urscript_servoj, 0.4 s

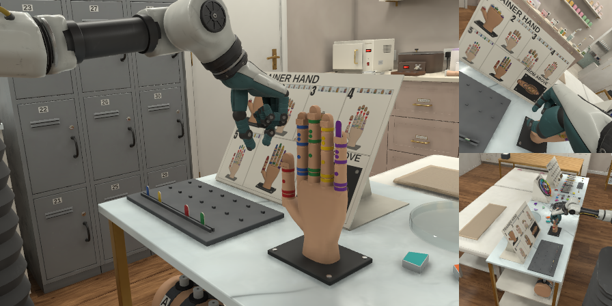R joints 0 51 98 43 -56 12, 461 -489 177, 4 0 -100, 100 -8 4, 7, tips 15 31 125, 16 63 125, 7 43 74, -10 40 66, -22 39 60. Torso joints 453. Base. Camera -3 -1021 331, 58 78 -24, 79 -61 -5
servoj([-0.0039, 0.8876, 1.7041, 0.7524, -0.9817, 0.2168])
rq_move(236)
set_thumb([0.015, 0.031, 0.125])
set_index([0.016, 0.063, 0.125])
set_middle([0.007, 0.043, 0.074])
set_ring([-0.010, 0.040, 0.066])
set_little([-0.022, 0.039, 0.060])
set_torso([0.453])
set_base([0.000, 0.000, 0.0000])

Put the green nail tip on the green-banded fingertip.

servoj([-0.2365, 0.7117, 1.8230, 0.4252, -0.8218, 0.3979])
rq_move(237)
set_thumb([0.015, 0.031, 0.124])
set_index([0.015, 0.062, 0.125])
set_little([-0.021, 0.039, 0.059])
set_base([0.000, 0.000, -0.0002])
